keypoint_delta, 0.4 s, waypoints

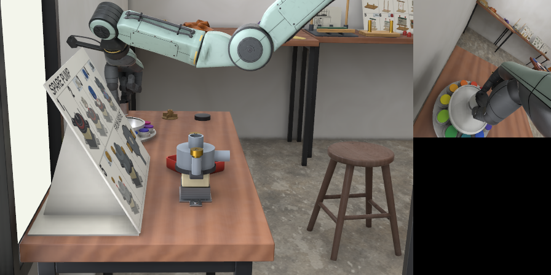R -219 379 1590, -1 100 0, 25 0 97, 21, tips 20 29 148, 20 84 150, 8 54 75, -13 52 68. Base. Camera 466, 1 28 96, 100 -2 0

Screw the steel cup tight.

R500500500504500515497500485t501513498i501487497m500499500r500500500 B500500500
